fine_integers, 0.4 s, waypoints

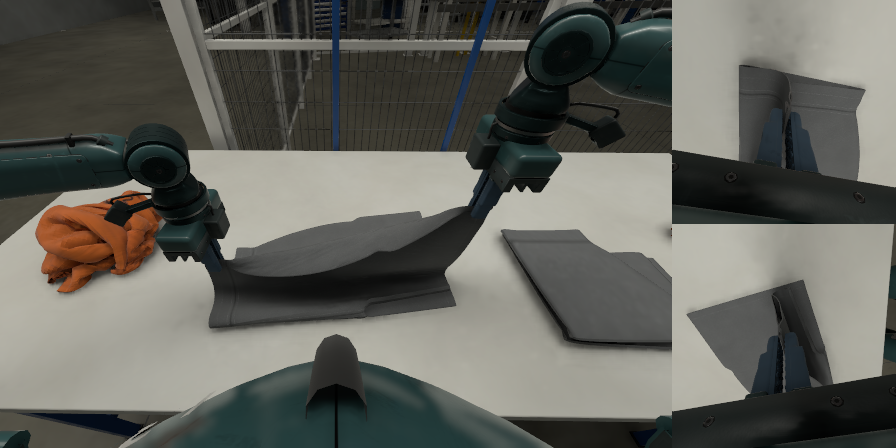R 411 -219 1026, 1 1 -100, -100 1 -1, 5. L 387 213 919, -1 0 -100, 100 -1 -1, 6. Base. Head 0 45. Camera 111 0 1290, 71 0 -71, 0 -100 0
41091,-21857,102649,-22054,22171,-55,496,38742,21340,91897,-22262,-22068,29,590,0,0,0,10,7845

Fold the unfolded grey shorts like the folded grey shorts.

37470,-22034,104709,-22062,22187,-26,0,37025,21337,92585,-22255,-22054,41,366,2,-1,0,12,7849
